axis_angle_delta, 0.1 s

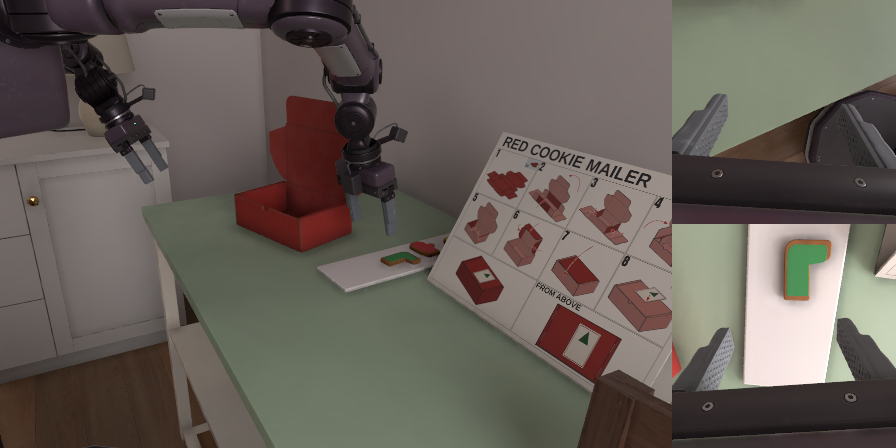R 535 -367 100, 21 -4 -98, -21 -98 0, 85. L 409 130 139, 28 -38 -88, -80 -60 0, 90. Base. Camera -271 -911 475, 73 57 -37, 62 -79 0

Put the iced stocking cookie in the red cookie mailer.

right position: 0.0 -2.2 -0.3; rotation: 0.05 0.02 -1.00 1.0
left position: 0.0 -0.1 0.0
base: 0.0 0.0 0.0
